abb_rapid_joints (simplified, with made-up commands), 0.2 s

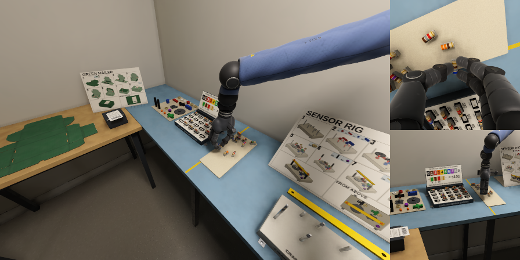R joints 119 24 -116 117 -66 18 65, 650 -40 51, -1 0 -100, -45 89 1, 4, tips 0 -14 176, 15 11 178, -15 14 178. Torso joints 533. Camera 141 9 540, 77 13 -62, 16 -99 0
MoveAbsJ [118.8,23.7,-115.5,117.1,-66.5,18.0,64.5], v10, fine, tool0;
g_MoveTo 3.6;
Set_thumb [0.0,-13.7,175.9];
Set_index [15.2,11.1,178.1];
Set_middle [-15.2,13.8,177.7];
Set_torso [532.5];

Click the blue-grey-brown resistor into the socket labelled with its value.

MoveAbsJ [120.1,21.1,-114.9,112.6,-67.0,21.3,59.0], v200, fine, tool0;
g_MoveTo 0.0;
Set_thumb [0.0,8.4,165.0];
Set_index [15.2,-7.1,169.8];
Set_middle [-15.2,-3.4,170.4];
